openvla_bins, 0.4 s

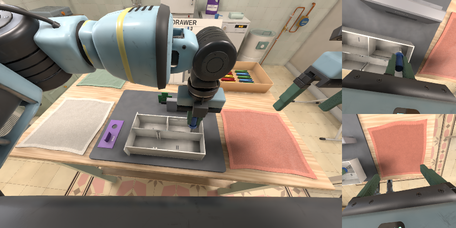R 334 -22 288, -1 62 79, 100 1 0, 110. L 73 21 369, 1 61 79, 99 7 -7, 17. Base. Head 0 52. Camera 404, 0 -62 -78

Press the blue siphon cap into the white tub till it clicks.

128 128 128 128 128 128 255 131 133 140 128 126 129 0 128 128 128 128 128
